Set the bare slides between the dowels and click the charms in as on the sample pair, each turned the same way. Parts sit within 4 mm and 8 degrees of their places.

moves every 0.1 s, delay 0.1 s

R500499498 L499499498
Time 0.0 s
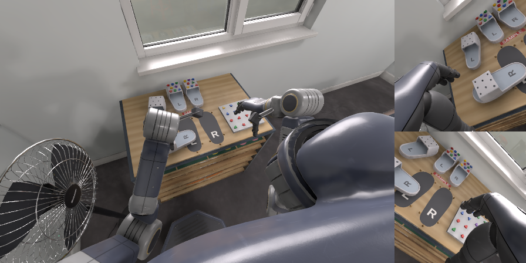C558 R548623337500600500457500590096t515488623i521606624m504606625r487607622l472604602e566631267 L473624325500600500543500410096t515512623i521394624m504394625r487393622l472396602e463626248 E474557

B501497499
B504490498
R500500500 L501500500 B507480496
B510470495
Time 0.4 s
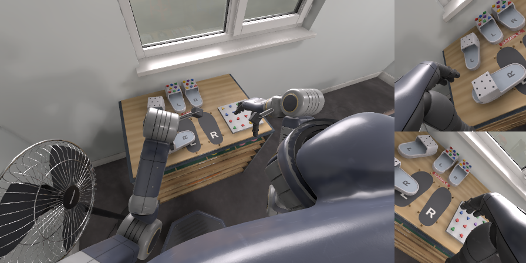C557 R548623338500600500457500590096t515488623i521606624m504606625r487607622l472604602e566631267 L473623325500600500543500410096t515512623i521394624m504394625r487393622l472396602e463626249 E474557

B513461493
B516453491
B518448490
B519444489
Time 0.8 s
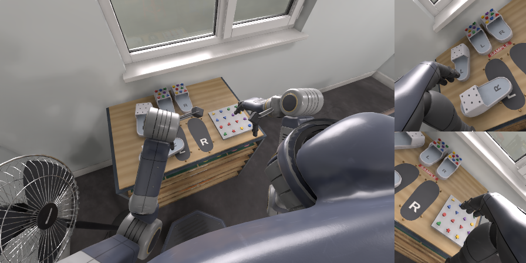C558 R548623338500600500457500590096t515488623i521606624m504606625r487607622l472604602e564631265 L473624325500600500543500410096t515512623i521394624m504394625r487393622l472396602e461626247 E474557

B520442489
B520442489
B519444489
B518448490
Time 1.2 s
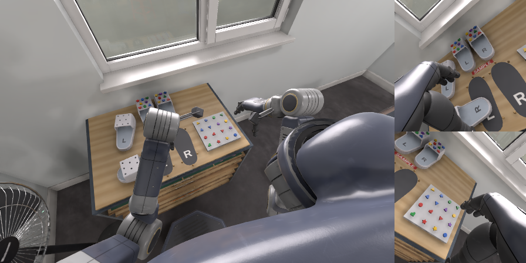C558 R548623337500600500457500590096t515488623i521606624m504606625r487607622l472604602e563631264 L473624325500600500543500410096t515512623i521394624m504394625r487393622l472396602e460626246 E474557

B516453491
B514459492
B511467494
B508477496
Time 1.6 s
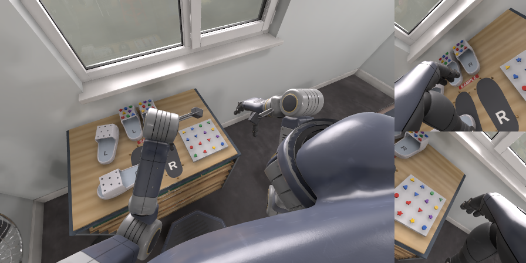C558 R547623337500600500457500590096t515488623i521606624m504606625r487607622l472604602e563631264 L472624324500600500543500410096t515512623i521394624m504394625r487393622l472396602e460626246 E474556

B505487497
hold
hold
hold
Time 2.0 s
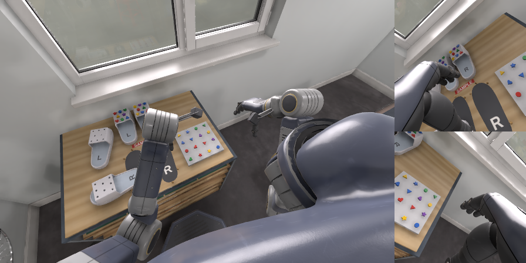C558 R547623337500600500457500590096t515488623i521606624m504606625r487607622l472604602e565631266 L472624324500600500543500410096t515512623i521394624m504394625r487393622l472396602e462626247 E474556

hold
hold
hold
hold
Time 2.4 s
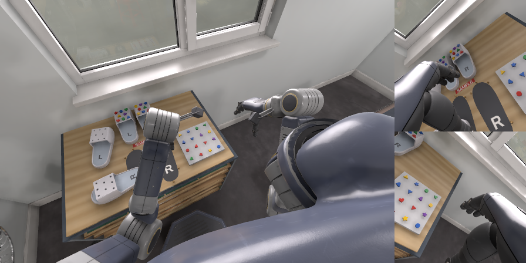C558 R548623338500600500457500590096t515488623i521606624m504606625r487607622l472604602e566631267 L473624325500600500543500410096t515512623i521394624m504394625r487393622l472396602e463626249 E474557

hold
L498499497
hold
R500500499 L500500499
